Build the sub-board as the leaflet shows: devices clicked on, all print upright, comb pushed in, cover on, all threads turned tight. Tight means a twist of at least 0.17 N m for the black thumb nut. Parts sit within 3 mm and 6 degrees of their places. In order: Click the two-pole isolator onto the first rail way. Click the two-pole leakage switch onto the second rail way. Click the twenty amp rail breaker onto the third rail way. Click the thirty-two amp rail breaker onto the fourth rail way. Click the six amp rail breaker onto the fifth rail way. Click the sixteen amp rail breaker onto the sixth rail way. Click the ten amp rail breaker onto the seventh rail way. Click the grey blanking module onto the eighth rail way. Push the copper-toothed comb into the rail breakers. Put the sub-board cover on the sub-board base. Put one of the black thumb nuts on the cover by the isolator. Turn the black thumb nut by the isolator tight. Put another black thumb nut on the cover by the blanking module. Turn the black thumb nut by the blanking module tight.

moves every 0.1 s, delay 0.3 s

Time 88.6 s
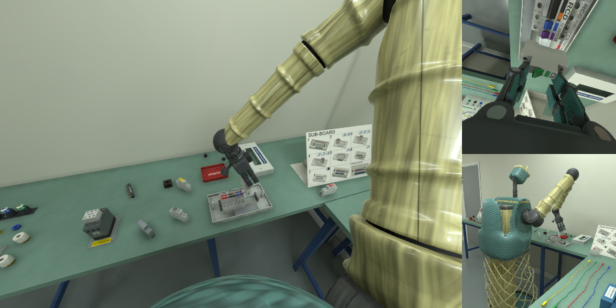C538 R520624370543589513472500596043e571483339

R499532499e486518520
R500529500501499501500e487516517
R500526500e488514515
R500522499e490514513
R501517500
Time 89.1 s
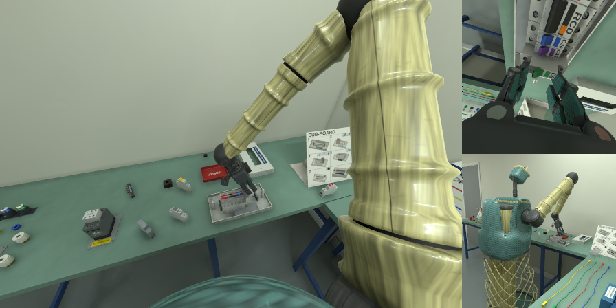C538 R519638369544589513472500596043e563489347

R503513501
R503513501
R503512501
R502506501
R500500500
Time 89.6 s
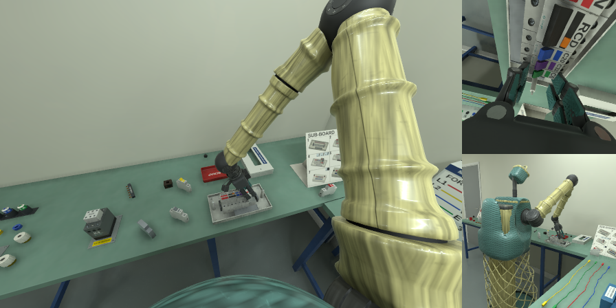C537 R519647370543589514471499596043e559495353

R500498500
hold
hold
R500498500500500500517
hold
R500499500
